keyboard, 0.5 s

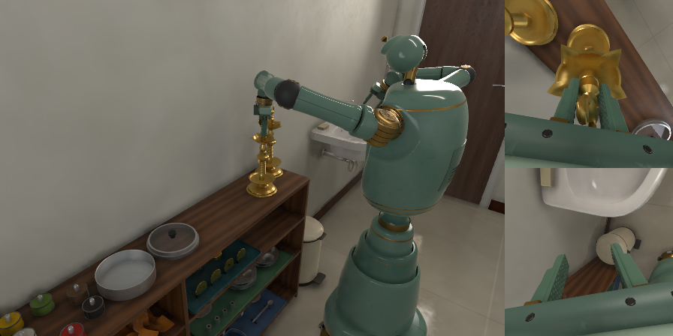R 640 545 1826, -38 86 33, 86 46 -22, 56. L 58 535 1387, 0 100 -1, 0 -1 -100, 26. Base. Camera 1621, 1 45 89, 100 -2 0

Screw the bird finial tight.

L> f1 e1 z44
